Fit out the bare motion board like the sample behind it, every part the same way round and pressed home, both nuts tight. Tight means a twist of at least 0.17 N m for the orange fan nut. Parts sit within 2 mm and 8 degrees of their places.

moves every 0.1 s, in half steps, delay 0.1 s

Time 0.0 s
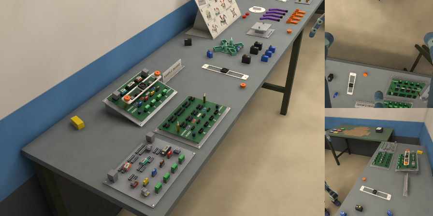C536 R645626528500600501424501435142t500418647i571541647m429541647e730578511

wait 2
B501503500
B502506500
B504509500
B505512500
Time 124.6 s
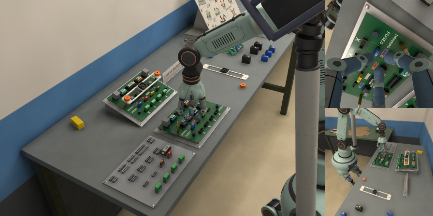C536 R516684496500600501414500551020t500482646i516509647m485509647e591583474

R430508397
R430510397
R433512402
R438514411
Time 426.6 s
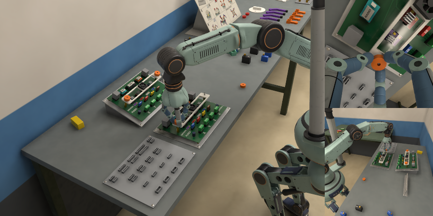C536 R505688496505600506591498459021t500482647i517508647m485511647e582621525

R500500500507614505500i469490480m524479480
R503498500507614505500t500524486i465492477m522474479
R500498497506614508500t500521488i468498482m517471482
R499496498506614508500t500523486i466501481m517467479
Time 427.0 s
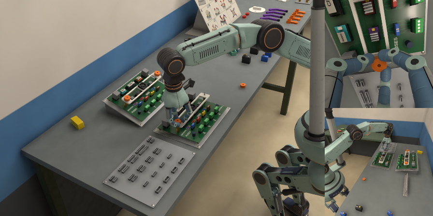C536 R505689497506600506519505402017t500484646i515496643m496517644e582622525

R496496498505614506500t501524485i468505483m515463478
R495494497505616506500t500524486i471498482m519472480
R492492499506616508500i475500484m516473482
R492492499506614508500m511474485
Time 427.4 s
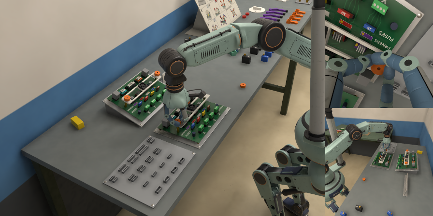C536 R506689496506600506438509422014t500486644i508490640m508515638e582621526

R490492498506616508500t500523487i476501485m502484494
R487494497505616506500i476501485
R489496499505614509500t500522487
R490500500506614508500t500524486i474501484m504486493
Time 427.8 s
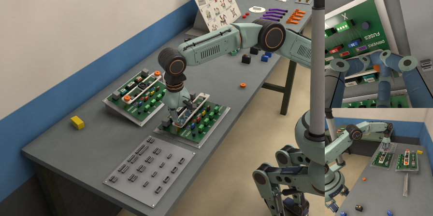C536 R506688496506600506400506497010t500488645i508488640m513504634e582621525

R489500499506614508500t500525486i473500483m506486493
R486500499506614508500i472500482m507486492
R484500500506616508500
R484502503506614508500t500523485
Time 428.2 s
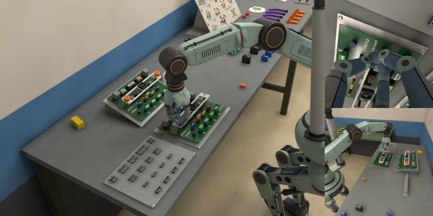C536 R507688496506600506432500574009t500491645i508486640m513502635e582621525

R485502504506614508500
R484502506508616509500
R488502510509614508500t500498501i495516506m483500512
R489502515508616506500
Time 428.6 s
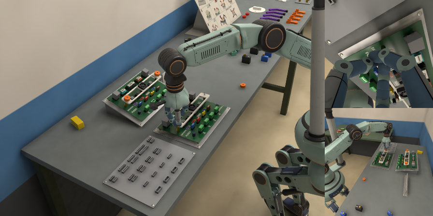C536 R506688494506600506511494599010t500492645i509486640m513502635e582621525

R492504515508616506500t500500501i495517504m484501510
R496510511507608505500t500513493i481509493m499497500
R500512510504568502500t500524486i470501482m513493490
Rt500528481i465498475m518490483
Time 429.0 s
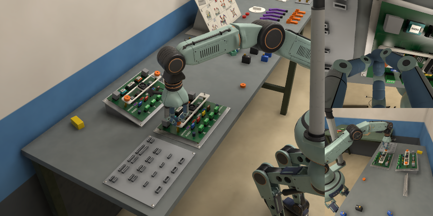C536 R504687495505600505579493561007t500488647i511489643m505497639e582622525

Rt500527482i466498477m517490484
hold
Rt500525484i470499479m515489486
Rt500515490i478504487m504494495
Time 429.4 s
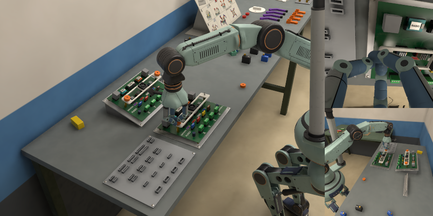C536 R504688494505600505582493558008t500491645i509485641m509499637e582622525

Rt500497498i496514500m484506506
Rt500485501i511524505m470514510
Rt500484502i514525506m469514511
R504506507502500499500t500489502i513522506m471514511
Ri511517504m473515509
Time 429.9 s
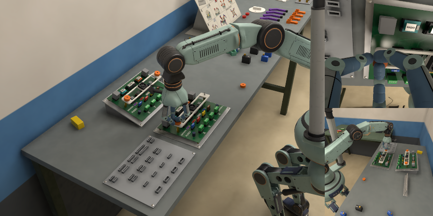C536 R504687497505600505582493557012t500479646i516498643m496502639e582621525

Ri503507501m472517509
Ri500503500m470518510
Ri498500500m470518510
Rm471517509
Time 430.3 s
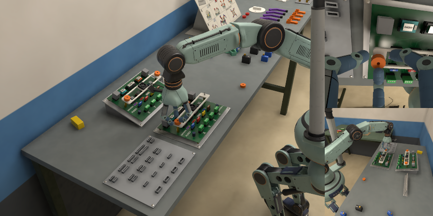C536 R504687497505600505582493557031t500474647i524514647m486508641e582621526

Ri499499500m495503502
Rm512494498
Rm516491497
hold
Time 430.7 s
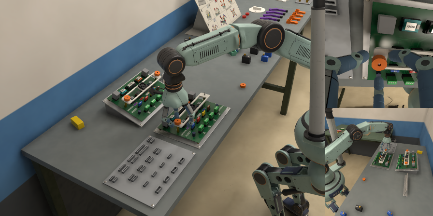C536 R505688496505600506582492557045t500474647i523513647m466520649e582622525

hold
hold
Rm501499500
hold
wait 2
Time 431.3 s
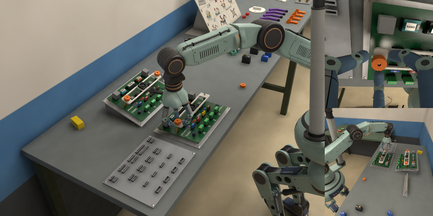C536 R505688496505600506582492557036t500474647i523513647m477513647e582621525

R500500500500498500500
R500500500500494500500
R500500500499484498500
R500500500497448497500
R500500500496408495500
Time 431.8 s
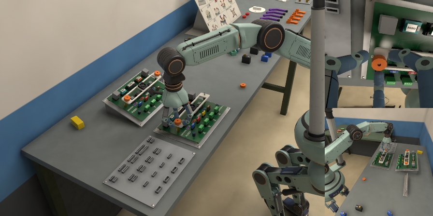C536 R505688496505600506578492562036t500474647i523513647m477513647e582622525

R500500500493390495500
R500500500492386494500
R500500500494386492500
R500500500495386494500
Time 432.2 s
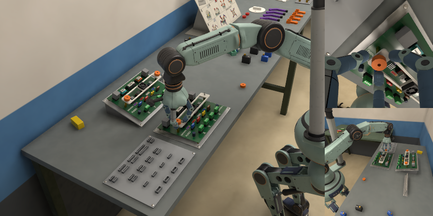C536 R505688496505600506512494599036t500474647i523513647m477513647e582621525

R500500500493386495500
R500498500492386494500
R500500500494386492500
R500500500495386494500
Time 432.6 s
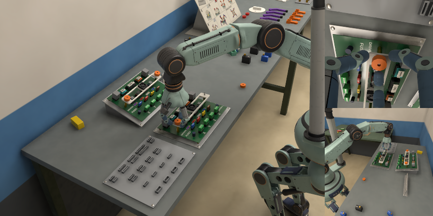C536 R505688496505600506432499574036t500474647i523513647m477513647e582622525

R500500500493384495500
R500500500492384494500
R500500500494384492500
R500500500495386494500
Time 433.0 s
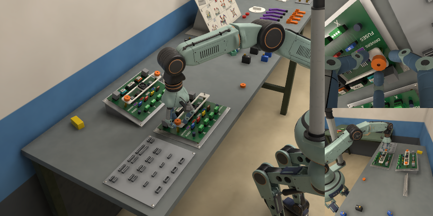C536 R505688496505600506400506496036t500474647i523513647m477513647e582621525

R500500500493386495500
R500500500492386494500
R500500500494386492500
R500500500495384494500
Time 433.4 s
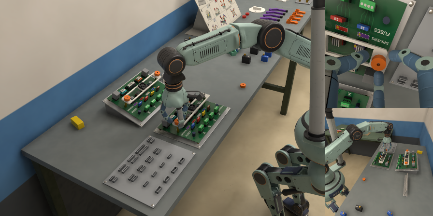C536 R505688496505600506439508421036t500474647i523513647m477513647e582621525

R500500500493386495500
R500498500493386495500
R500500500495386494500
R500500500495386494500
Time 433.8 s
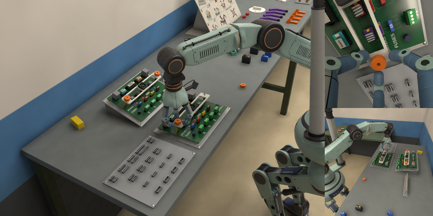C536 R505688496505600506521505402036t500474647i523513647m477513647e582621525

R500500500492386494500
R500500500492386494500
R500500500493386495500
R500500500495392494500
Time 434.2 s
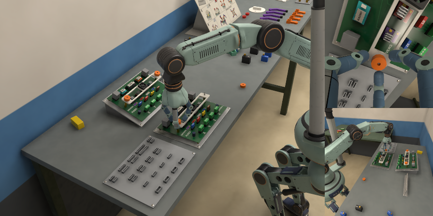C536 R505688496506600506588498452036t500474647i523513647m477513647e582622525

R500498500497434497500
R500500500
R500500500500496500500
hold
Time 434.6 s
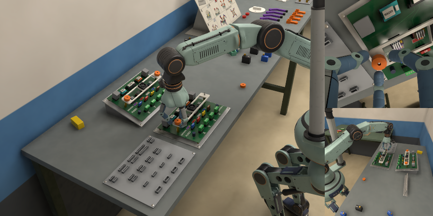C536 R505688496505600506600494502036t500474647i523513647m477513647e582622525

hold
Rt500506500i496498500m505497500
R500500500500502500500
R500500500500504500500t500506500i496498500
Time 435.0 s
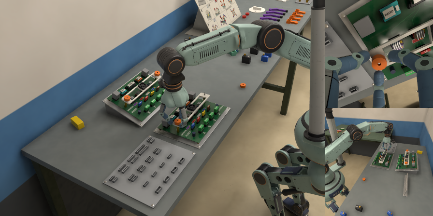C536 R505688496506600506600494502032t500477647i521512647m479512647e582622525

R500502500500504500500t500506500i496498500m505497500
R500500500500510500500t500506500i496498500m505497500
R500500500501522502500t500501500i496497500m505497500
R501500502503558503500i498499500m501500500
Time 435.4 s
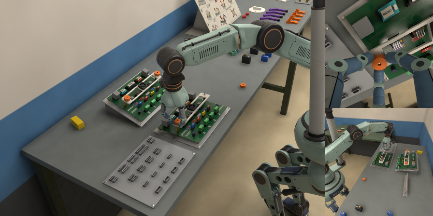C536 R504688496506600506600495495022t500482648i517510647m484509647e582622525

R501500502505594506500t500512495i488493494m513492493
R498502501507610505500t500523488i476488485m523485484
R500500500507614505500t500529482i468484476m531478474
R500500500507614505500t500527483i468487477m527476476
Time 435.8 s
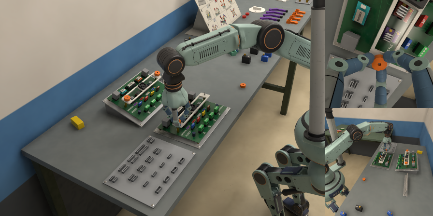C536 R504688496506600506574500433018t500484647i518505646m489513646e582622525

R503498500508616506500i465490477m522473478
R502496499506614508500i465495479m519469479
R503496497505614506500t501525485i466500480m516465479
R499496496505614506500t501526484i468505483m513463479
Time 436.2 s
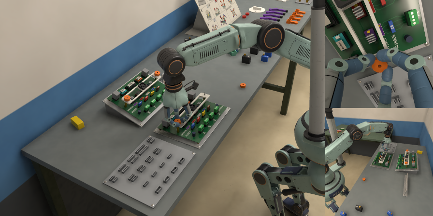C536 R505689497505600506498506400016t500485646i514495643m498518643e582622525

R495494497505616506500t500525485i473498483m517472481
R490492498506616508500
R490492498506614508500i478501486m510475485
R492490499506614508500t500525485i478502486m508474487
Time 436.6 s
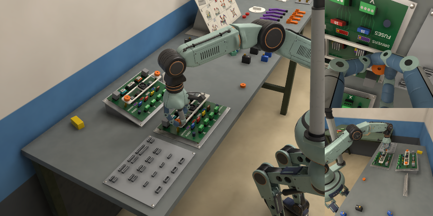C536 R506689497506600507422509437014t500487645i508489639m510515637e582621525

R490492498505614509500t500525485i477502486m500483495
R487492497505614509500
R488496502505614509500t500525486
R488498505506614508500t500526485i475501485m502485495
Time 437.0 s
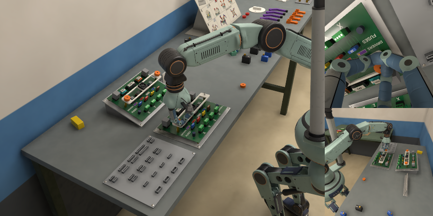C536 R506688496506600507402505518010t500488646i508489640m513505633e582621525

R488500502506616508500t500527483i474501484m504485494
R486500501506614508500t500528483i473500484m506485493
R487502506506614508500i472500482
R485502507506614508500i472501483
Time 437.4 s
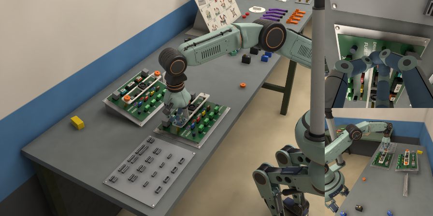C536 R507688495506600506449498586008t500492646i509487640m512502634e582621525

R484502508506614508500m506487491
R485504510509616508500
R486502514509614508500t500525483
R486502517508616506500
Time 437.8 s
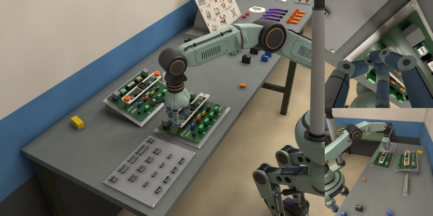C536 R506688494506600506521493597008t500493646i510487640m513501634e582621525

R485502520508608506500
R488502523507570505500
Rt500520485m506489492
Rt500519486
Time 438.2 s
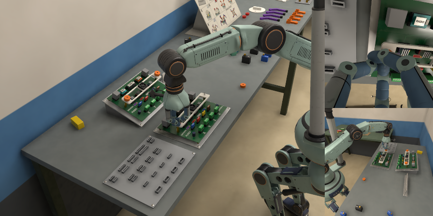C536 R506688493506600505580492559005t500498644i508485639m513500634e582622524

Rt500518486
Rt500518486i472502482m506490492
R496500532503502500500t500510491i479506488m498495499
Rt500491501i496515500m481505509
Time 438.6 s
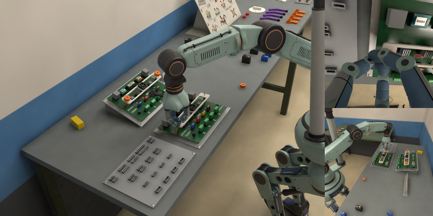C536 R505688492505600505581493558005t500499644i510485641m513501634e582622524

Rt500479503i511524505m468513513
Rt500477503i513526506m465514514
Rt500476501i514527507m464516512
Rt500470504i493511499m494504503
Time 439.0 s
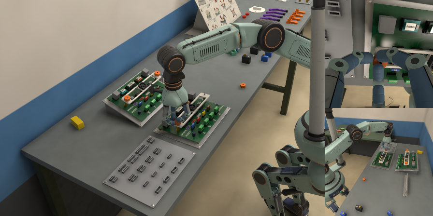C536 R504687497505600505582493557016t500478647i518502644m492501639e582621525

Rt500461503i485497493m502502500
Rt500478502i484492493m505500500
Rt500521496i510505504m483512509
Ri513507505m480515510
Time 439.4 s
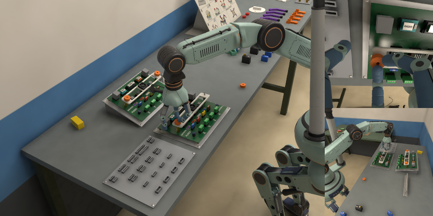C536 R505687497505600506582493556036t500444650i512507642m492502638e582621526

Ri514509505m476518511
Ri506504502m474518511
Ri500501500m473518511
Ri498499500m472519510
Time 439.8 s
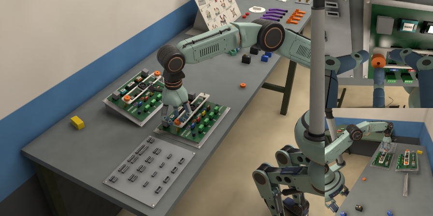C536 R504686497505600506582493556031t500474647i525514647m487508641e582621525

Rm471519509
Rm484510504
Rm508494498
Rm515489496
